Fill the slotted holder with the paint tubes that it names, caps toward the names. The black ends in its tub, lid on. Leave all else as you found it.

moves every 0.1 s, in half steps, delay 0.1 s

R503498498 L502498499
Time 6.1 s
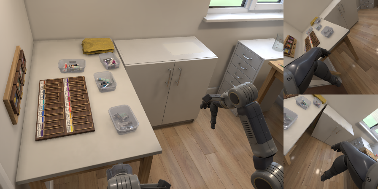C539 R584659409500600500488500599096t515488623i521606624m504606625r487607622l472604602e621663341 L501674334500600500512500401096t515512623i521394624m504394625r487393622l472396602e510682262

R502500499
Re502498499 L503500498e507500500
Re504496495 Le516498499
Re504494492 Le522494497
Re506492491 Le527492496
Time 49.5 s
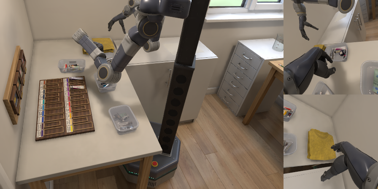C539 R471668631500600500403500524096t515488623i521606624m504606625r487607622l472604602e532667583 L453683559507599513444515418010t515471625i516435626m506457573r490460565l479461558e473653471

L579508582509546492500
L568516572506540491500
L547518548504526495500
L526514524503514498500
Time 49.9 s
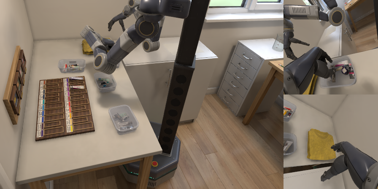C539 R471668631500600500403500524096t515488623i521606624m504606625r487607622l472604602e532667583 L467686574517598514425521438011t515472625i515435625m507457574r490460566l478461559e468650483

L510506508
Le494494502
hold
hold
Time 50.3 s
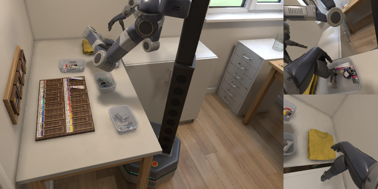C539 R471668631500600500403500524096t515488623i521606624m504606625r487607622l472604602e532667583 L469687576518597514422522441011t515472625i515435625m507457574r490460566l478461559e467649487

L502500496
hold
hold
hold
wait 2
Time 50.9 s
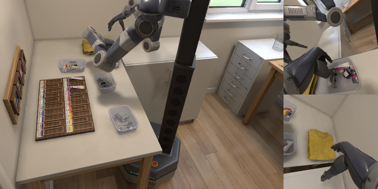C539 R471668631500600500403500524096t515488623i521606624m504606625r487607622l472604602e532667583 L469687576518597514423523441011t515472625i515435625m507457574r490460566l478461559e467649486

L501500497
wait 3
L494502494500504500500
L488506489499506498500
L488516489
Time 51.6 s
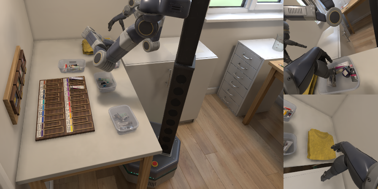C539 R471668631500600500403500524096t515488623i521606624m504606625r487607622l472604602e532667583 L467688575519597513421523442011t515472625i515435625m507457574r490460566l478461559e467648487

L493528493500502500500
L498540497
L501546497
L502542499
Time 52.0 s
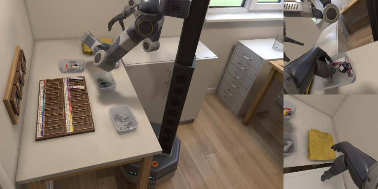C539 R471668631500600500403500524096t515488623i521606624m504606625r487607622l472604602e532667583 L466697574519597513421523443011t515472625i515435625m507457574r490460566l478461559e468649488

L502534499
L502520499
L502510499
hold
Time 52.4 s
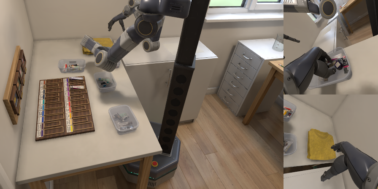C539 R471668631500600500403500524096t515488623i521606624m504606625r487607622l472604602e532667583 L466701574519597513421523443010t515471625i515435625m507457574r490460566l478461559e469649489

hold
Lt500497500i500502500
Lt500493498i501506498m500500498r500499498l501500498
L503506498502500499500t500493498m500500497r500500497
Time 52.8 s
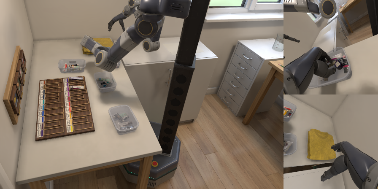C539 R471668631500600500403500524096t515488623i521606624m504606625r487607622l472604602e532667583 L466701574518597513421523443006t516468624i515437625m507457573r490460565l478461559e469650489

L502504496502500496500t500495499i501505499m500500497r500500497l501500497
L498502494504500495500m500500497r500500497
L496500493506500494500m500500497r500500497l500500498
L496500493506500494500t500499500m500500497r500500497l500500498
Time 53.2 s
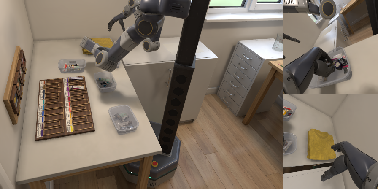C539 R471668631500600500403500524096t515488623i521606624m504606625r487607622l472604602e532667583 L466702574521596515422526444000t516463623i516439624m507457570r490460562l479461556e469650489

L496502493504500492500t500498499i500504499m500500497r500499497l500499498
L497502495504500492500m500500497l500499498
hold
L501498497t500500501i500502500m500499498r500499499l500499499
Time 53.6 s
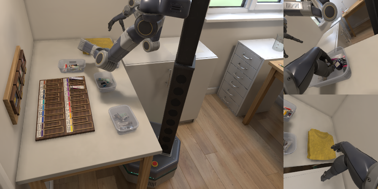C539 R471668631500600500403500524096t515488623i521606624m504606625r487607622l472604602e532667583 L465702573527595519423533445000t516461622i516441624m507457566r490459559l478460553e469650489

L501492497t500500501i500502500r500499499
L501490497t500499500
Lt499507502i499496502m499501509r500501507l501502506
Li499495502
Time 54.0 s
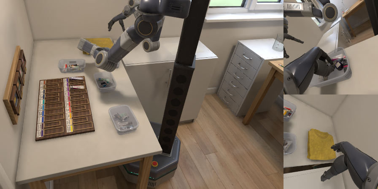C539 R471668631500600500403500524096t515488623i521606624m504606625r487607622l472604602e532667583 L465701573526595519423532445000t516461623i516443624m507456565r490458558l478459553e469650489

hold
Lt500502500i500499500l500500502
Lr500500501
Ll500500501
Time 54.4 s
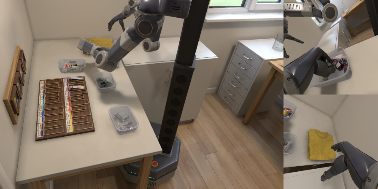C539 R471668631500600500403500524096t515488623i521606624m504606625r487607622l472604602e532667583 L465700573526595519423532445005t515468624i516438626m506457574r490459565l479461559e469650489

hold
hold
hold
hold
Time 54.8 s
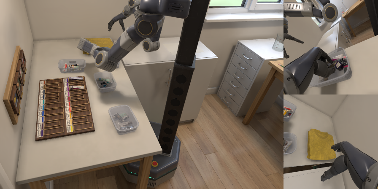C539 R471668631500600500403500524096t515488623i521606624m504606625r487607622l472604602e532667583 L465700573526595519423532445005t515468624i516438626m506457574r490460566l479461560e469650489

hold
L502488499498498504500t500504500i499497500
L501476502496492508500
L501458504487482516500t500503500e493498476
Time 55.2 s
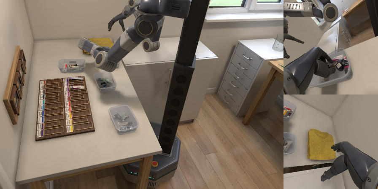C539 R471668631500600500403500524096t515488623i521606624m504606625r487607622l472604602e532667583 L465699573524595518423530443008t515470624i515437626m506457574r490460566l479461560e469650488

L500444510480474523500
L499448513478470525500i500499500
L499464513479470522500
L500482510483478514500
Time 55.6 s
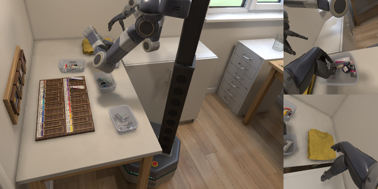C539 R471668631500600500403500524096t515488623i521606624m504606625r487607622l472604602e532667583 L463688576504600505435506424010t515471624i515436626m506457574r490460566l479461560e466648484

L501494504490488507500
L502498499495496503500
hold
hold
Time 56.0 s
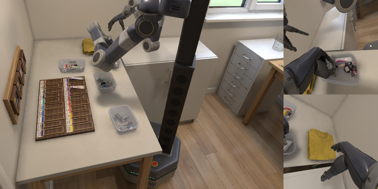C539 R471668631500600500403500524096t515488623i521606624m504606625r487607622l472604602e532667583 L463687576500600500439500421010t515471624i515436626m506457574r490460566l479461560e466647485

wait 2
L508504497
L512510497
L509526496
L502540496
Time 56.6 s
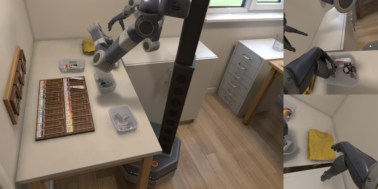C539 R471668631500600500403500524096t515488623i521606624m504606625r487607622l472604602e532667583 L464689576500600500439500421010t515471624i515436626m506457574r490460566l479461560e466648485

L501546497
L502542499
L502530499
L502516499501500502500
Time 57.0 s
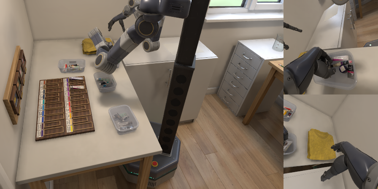C539 R471668631500600500403500524096t515488623i521606624m504606625r487607622l472604602e532667583 L465699576501600500439500421010t515471624i515436626m506457574r490460566l479461560e470651485

L497504495
L492500488
L489498488
L489498491
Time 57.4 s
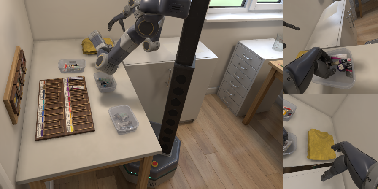C539 R471668631500600500403500524096t515488623i521606624m504606625r487607622l472604602e532667583 L464700575500600500439500421010t515471624i515436626m506457574r490460566l479461560e470651484

L493498493
hold
hold
hold
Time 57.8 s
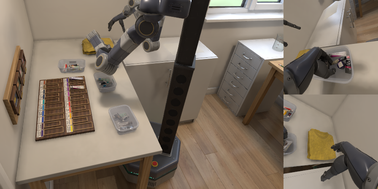C539 R471668631500600500403500524096t515488623i521606624m504606625r487607622l472604602e532667583 L462700574500600500439500421010t515471624i515436626m506457574r490460566l479461560e470651483

hold
L506490506500502500500i499499499
L509478513500506500500
L507456510500506500500e478482510
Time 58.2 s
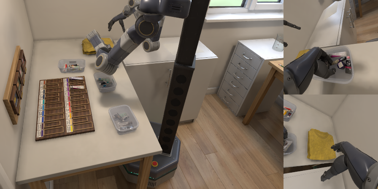C539 R471668631500600500403500524096t515488623i521606624m504606625r487607622l472604602e532667583 L462699574500600500438500421010t515471624i515436625m506457574r490460566l479461560e469651484

L504442502i500499500e478480503
L502450499i500500501
L503468498
hold
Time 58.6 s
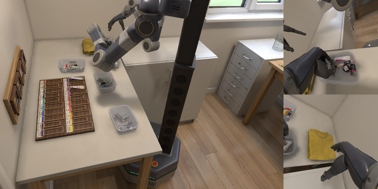C539 R471668631500600500403500524096t515488623i521606624m504606625r487607622l472604602e532667583 L463688576500600500436500423011t515471624i515435625m506457574r490460566l479461560e465647485

L502496499
hold
hold
hold
